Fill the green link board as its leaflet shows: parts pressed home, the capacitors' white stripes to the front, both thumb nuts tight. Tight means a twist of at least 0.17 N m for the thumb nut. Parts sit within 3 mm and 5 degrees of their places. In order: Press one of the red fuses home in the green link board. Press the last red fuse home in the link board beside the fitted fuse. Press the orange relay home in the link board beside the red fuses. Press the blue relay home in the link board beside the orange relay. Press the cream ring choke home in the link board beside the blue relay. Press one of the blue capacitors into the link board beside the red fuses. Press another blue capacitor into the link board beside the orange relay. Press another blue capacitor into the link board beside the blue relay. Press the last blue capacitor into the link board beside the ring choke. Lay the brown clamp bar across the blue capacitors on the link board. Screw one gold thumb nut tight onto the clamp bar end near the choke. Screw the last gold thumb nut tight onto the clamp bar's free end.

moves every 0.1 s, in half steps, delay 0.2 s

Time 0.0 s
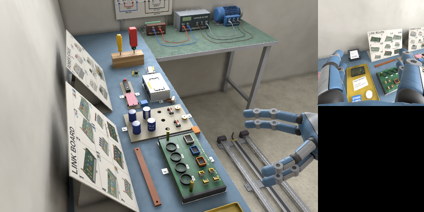C538 R550592335405531506504493600126t518426647i518574647m482574647r482426647e683531290

hold
B500498500
B500493500
B500485500
B500477500
B500470500
B501463500
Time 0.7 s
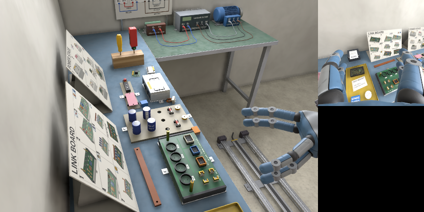C538 R549592339405531506504493600126t518426647i518574647m482574647r482426647e682531294

B501456501
B500449501
B500444501
B501439500
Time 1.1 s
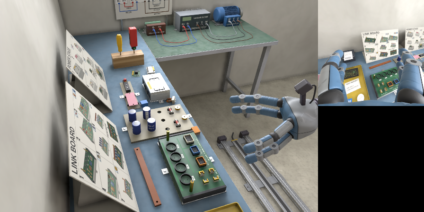C538 R545592351405532506504493600126t518426647i518574647m482574647r482426647e678531306

B501434500
B500430500
B500427501
B501425501
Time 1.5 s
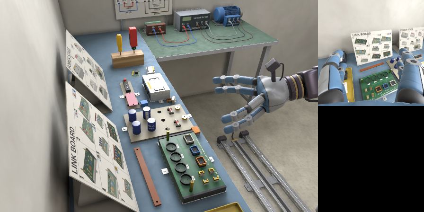C538 R538592374405531506504493600126t518426647i518574647m482574647r482426647e671531329

B501424501
B500423500
B500423500
B501423500
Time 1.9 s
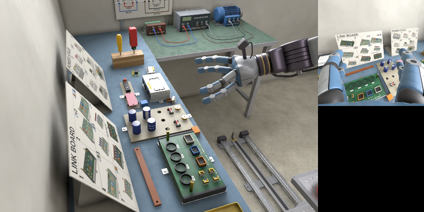C538 R528592406405531506503493600126t518426647i518574647m482574647r482426647e660531365

B501425501
B500427501
B500430501
B500434500
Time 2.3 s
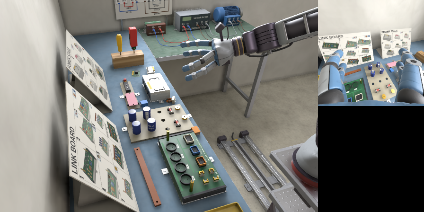C538 R520592432405531506503493600126t518426647i518574647m482574647r482426647e653531387

B500439500
B500444500
B501449501
B500455501
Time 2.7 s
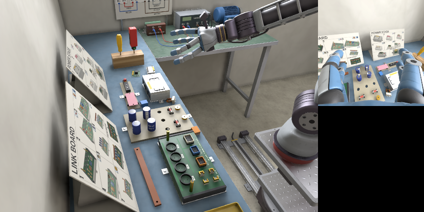C538 R511592460405531505503493600126t518426647i518574647m482574647r482426647e644531419

B500462500
B500470500
B500477500
B500485500
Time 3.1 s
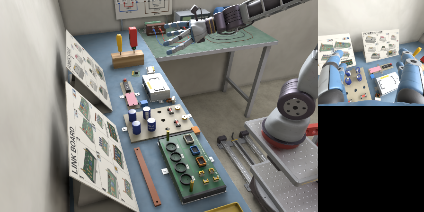C538 R506592477405531505503493600126t518426647i518574647m482574647r482426647e639531434

B500492500
hold
hold
hold
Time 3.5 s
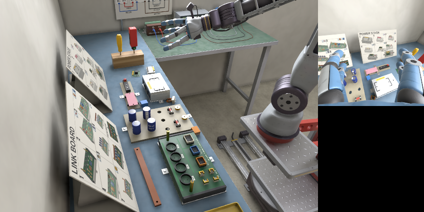C538 R505592482405531505503493600126t518426647i518574647m482574647r482426647e638531438

hold
R501504492507496493500t500501500
R504510484514490486500t500504500i500496500m500496500r500504500
R507514477521484477500t500507500i500493500m500493500r500507500
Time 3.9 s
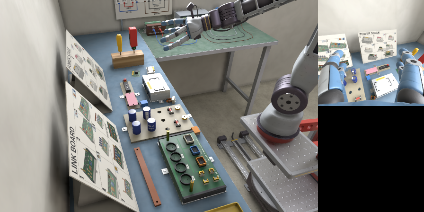C538 R505592482405532505503492600126t518426647i518574647m482574647r482426647e638531438

R510518471526480471500t500509500i500490500m500490500r500510500
R510520467529474467500t500510500i500490500m500490500r500510500
R511522465529470465500t500508500i500490500m500490500r500510500
R511524463529466464500t500506500i500490500m500490500r500510500
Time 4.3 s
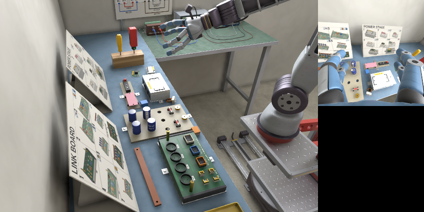C538 R506595478410544501492480598116t518434647i518566647m482566647r482434647e640532437

R511526461531462464500t500505500i500489500m500489500r500511500
R511528461529456464500t500506500i500489500m500489500r500511500
R513528461527454463500t500507500i500489500m500489500r500511500
R513528461523450465500t500508500i500489500m500489500r500511500
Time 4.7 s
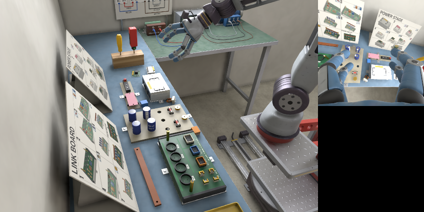C538 R508600470424565494464466587094t518443647i518553647m482553647r482447647e639531439

R511528459518448468500t500508500i500489500m500489500r500511500
R509530459514446470500t500508500i500489500m500489500r500511500
R512528457512446471500t500508500i500489500m500489500r500511500
R509530459508444471500t500508500i500488500m500488500r500511500
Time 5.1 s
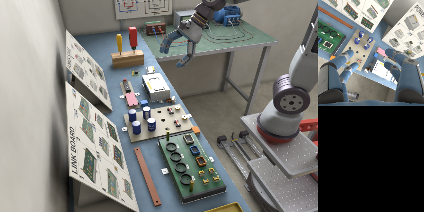C538 R512606461446583484430466562071t518453647i518540647m482540647r482460647e631531442

R509528459504442472500t500509500i500488500m500488500r500512500
R509530459499442474500t500510500i500494500m500494500r500506500
R512530457495442477500t500511500i500495500m500495500r500505500
R509530459491442479500t500511500
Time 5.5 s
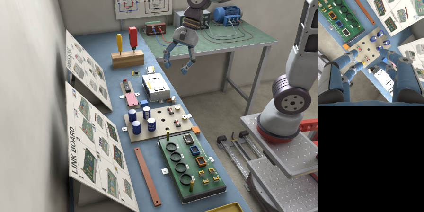C538 R514612453472592474406480528046t518464647i518526647m482526647r482474647e619531446

R509528461488444480500t500505499i500492498m500492498r500509498
R508526467488452482500t500517494i500474489m500474489r500526489
R506520473490464487500t500503500i500501500m500501500r500499500
R504512484491478493500
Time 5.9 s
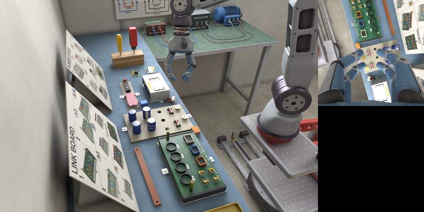C538 R518619443502593463401496484025t518477646i518517646m482517646r482483646e603534449

R501506492494490497500
R500502498
hold
hold
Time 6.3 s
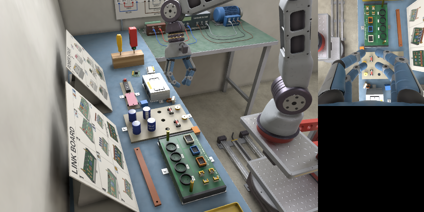C538 R518621440512591459404500470024t518480647i518520646m482520646r482480646e598535449

R500502500
R500510500e500510500
R500524500e498524498
R500540500e498538498
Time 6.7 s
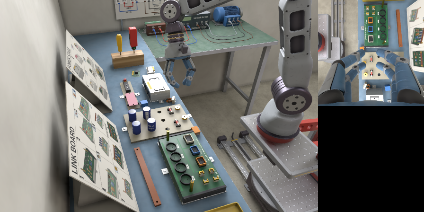C538 R518621440512591459404500471025t518479647i518521647m482521647r482479647e598535449

R500550500e496544497
R500556500e496546499
R500552500e496544499
R500546500e498542500
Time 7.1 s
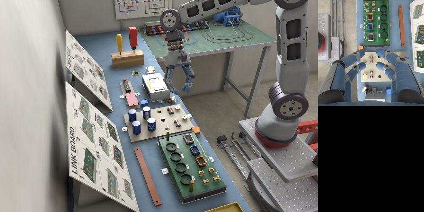C538 R518630440512590459404500471025t518479647i518521647m482521647r482479647e598542449

R500540500e500542498
R500540502e502544498
R502544502e500546500
R502546500e500546500
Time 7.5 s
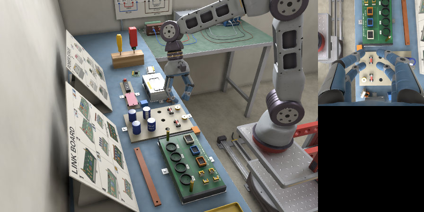C538 R518640440512591459404500471025t518479647i518521647m482521647r482479647e598553449

R502546500e500546500
R500544500e500546500
R500542500e500546500
R500542500e502546500
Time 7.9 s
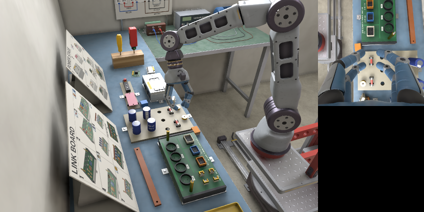C538 R519650440512590459404500471025t518479647i518521647m482521647r482479647e598562449

R500538500e502546500
R500528500e504542501
R498514500
hold
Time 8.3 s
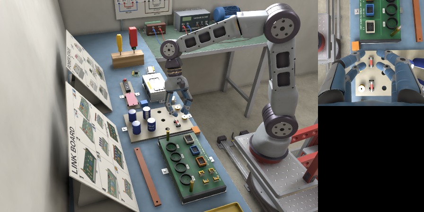C538 R519657440512591459404500471025t518479647i518521647m482521647r482479647e598569449

R500500500
hold
hold
hold
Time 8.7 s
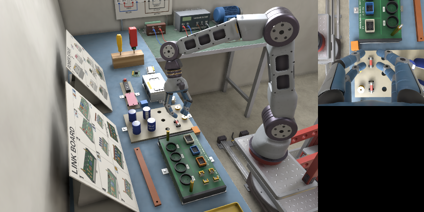C538 R518658440512591459404500471025t518479647i518521647m482521647r482479647e598572449

R500514500
R500530500502500500500
R502550500
R502558502
R500554502
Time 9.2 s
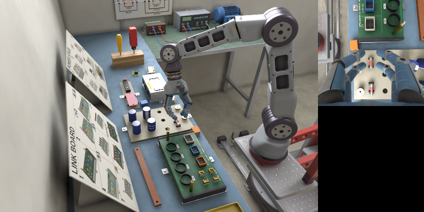C538 R518661440512591460404500471025t518479647i518521647m482521647r482479647e598572449

R500542500
R500522500
R500510500
hold
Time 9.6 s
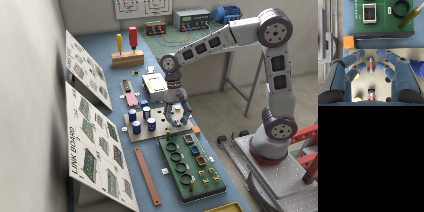C538 R519671440512591460404500471026t518479647i518521647m482521647r482479647e594573450

hold
Rt500504500i500496500m500496500r500504500
Rt500505500i500495500m500495500r500505500
Rt500506500i500495500m500495500r500505500
Rt500505500i500495500m500495500r500505500
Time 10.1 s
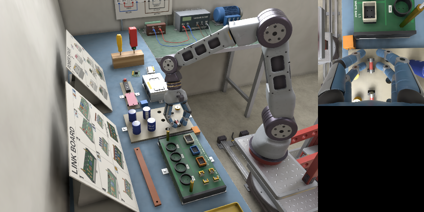C538 R519672440512591460404500471020t518483647i518518647m482518647r482482647e594573450

Rt500505500i500495500m500495500r500505500
Rt500505500i500495500m500495500r500505500
Rt500505500i500495500m500495500r500505500
Rt500505500i500495500m500494500r500506500
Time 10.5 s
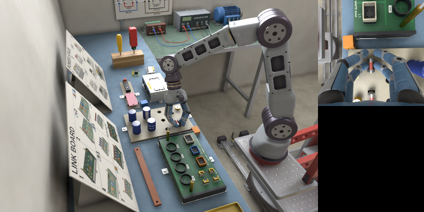C538 R519672440512591460404500471007t518489647i518512647m482512647r482487647e594573450

Rt500505500i500495500m500500499r500501500
Ri500495500m500500499r500500499
R502490500t500503498i500495498m500492497r500508497
R500468498t500506496i500490494m500486495r500514494
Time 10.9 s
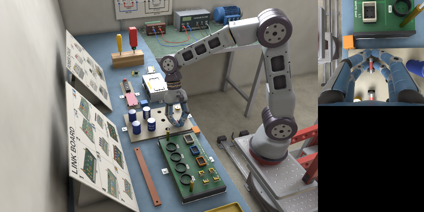C538 R519672440512591460404500471000t518494647i518508647m482512647r482488648e594573450

R504446488t500502498i500496497m500492497r500508497
R506432471m500493498
R514440443t500502499
R520464412
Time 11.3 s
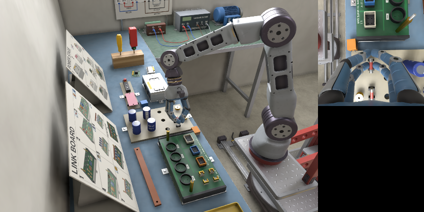C538 R519664439512591460404500471000t518494646i518507646m482511647r482489647e596572449

R527488387
R531502373
R531506369
R531508369
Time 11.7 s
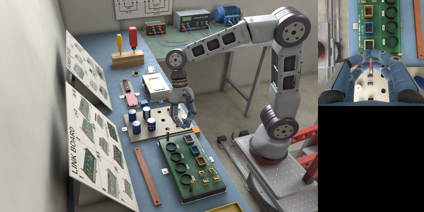C538 R524658417512591460404500471000t518494646i518507646m482511647r482489647e605570443

R531508369
R531510369
R531508371500502500500
R528508377
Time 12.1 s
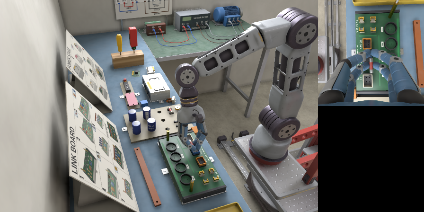C538 R531660391512591460404500471000t518494646i518507646m482511647r482489647e608570438

R524506394
R516506421
R510502453
R505502478
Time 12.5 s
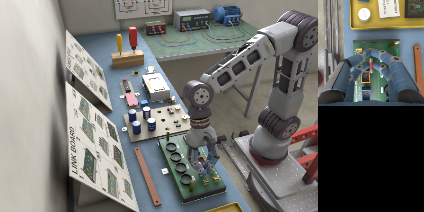C538 R536661369512591461404500471000t518494646i518507646m482511647r482489647e606570433

Rt500502499i500497499
hold
hold
R500508500
R500514500502498500500
